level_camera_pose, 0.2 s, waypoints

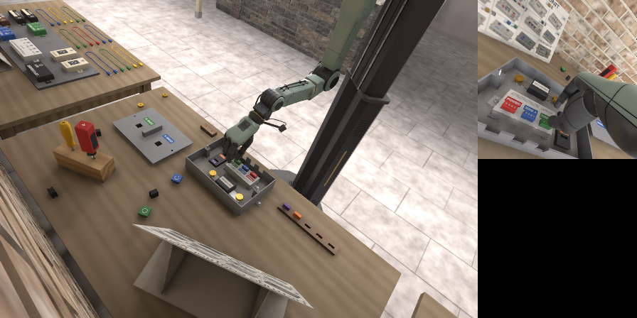R 109 756 746, -11 99 -8, -77 -14 -63, 10, tips 20 36 149, 21 77 150, 8 52 90, -13 48 80. Base. Camera 835, 12 71 70, 99 -17 0
R527689437489599492423486437010t500500500i500500500m500500500r500500500 B500500500

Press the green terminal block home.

R527691437489599492423486437010t500499500
